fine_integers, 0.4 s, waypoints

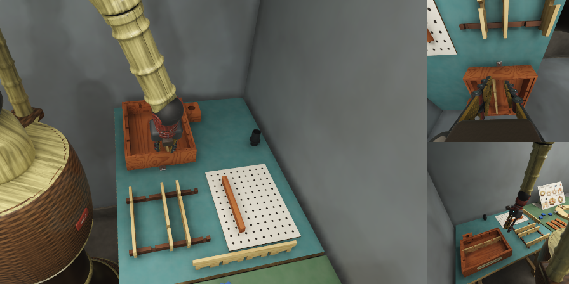R 353 306 1000, -17 41 -90, -92 -40 0, 30. Base. Camera 584 -429 1743, -7 73 -68, 98 16 8
35297,30614,99964,-23680,15562,5528,3015,0,0,0

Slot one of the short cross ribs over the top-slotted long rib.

39786,15844,99603,-23853,15739,5213,3016,14,-3,-1
